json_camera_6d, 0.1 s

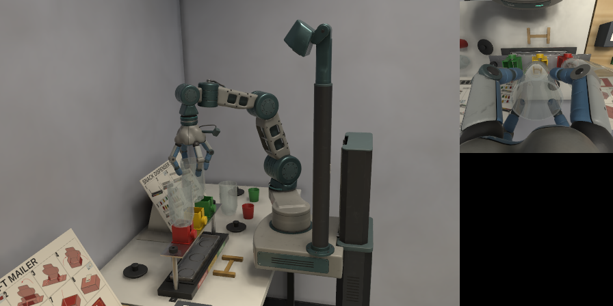R -132 54 1570, 4 96 28, -88 17 -45, 76, tips 0 -47 157, 48 0 157, 0 48 157, -48 0 157. Base. Camera 851, -4 -96 -28
{"arm": {"position": [-0.132, 0.054, 1.570], "rotation": [0.474, 0.225, -0.851, -0.879, 0.168, -0.446], "gripper": 0.076, "thumb": [0.000, -0.047, 0.157], "index": [0.048, 0.000, 0.157], "middle": [0.000, 0.048, 0.157], "ring": [-0.048, 0.000, 0.157]}, "base": [0.000, 0.000, 0.000]}

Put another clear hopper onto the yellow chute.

{"arm": {"position": [-0.133, 0.073, 1.562], "rotation": [0.488, 0.224, -0.844, -0.872, 0.166, -0.460], "gripper": 0.062, "thumb": [0.000, -0.033, 0.153], "index": [0.025, 0.000, 0.151], "middle": [0.000, 0.024, 0.151], "ring": [-0.024, 0.000, 0.150]}, "base": [0.000, 0.000, 0.000]}
